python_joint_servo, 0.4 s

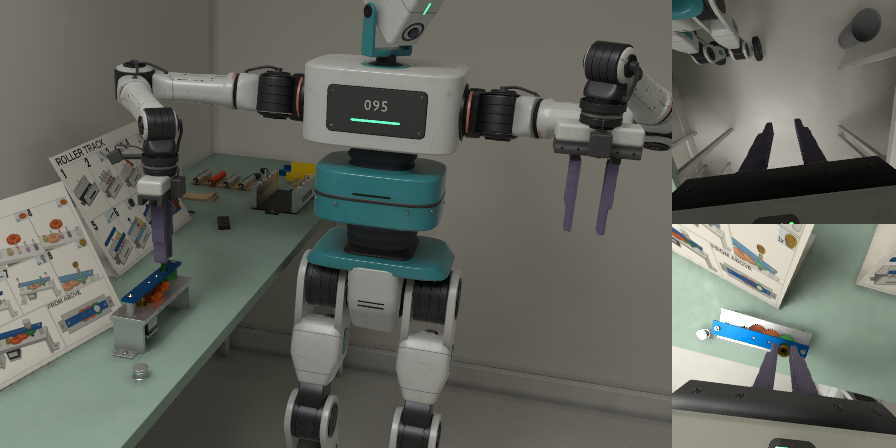R joints 102 81 -106 121 -90 85 -58, 361 -366 140, 0 0 -100, -99 -14 0, 21. L joints 104 71 -77 100 100 -115 -146, 405 405 318, -1 0 -100, -4 100 0, 40. Torso joints 390. Base. Camera 1656 297 719, -92 -22 -33, -25 97 4
right.servo_j([1.782, 1.407, -1.853, 2.110, -1.578, 1.487, -1.010])
right.gripper.move(0.021)
left.servo_j([1.819, 1.240, -1.352, 1.737, 1.740, -2.010, -2.554])
left.gripper.move(0.040)
torso.move(0.390)
base.move(0.000, 0.000, 0.000)

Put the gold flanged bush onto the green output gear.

right.servo_j([1.768, 1.406, -1.859, 2.109, -1.589, 1.471, -1.009])
right.gripper.move(0.000)
